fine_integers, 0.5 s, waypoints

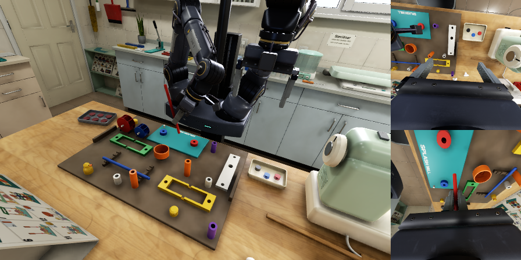R 420 7 134, 10 -47 -87, 98 22 0, 9. L 459 274 310, 0 0 -100, 0 100 0, 110. Base. Camera 935 299 491, -77 -31 -56, -42 90 7
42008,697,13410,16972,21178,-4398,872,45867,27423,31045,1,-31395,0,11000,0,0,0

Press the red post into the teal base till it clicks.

38729,7796,11894,14866,19563,-6117,0,45883,27468,31024,1,-31413,6,11000,9,5,3
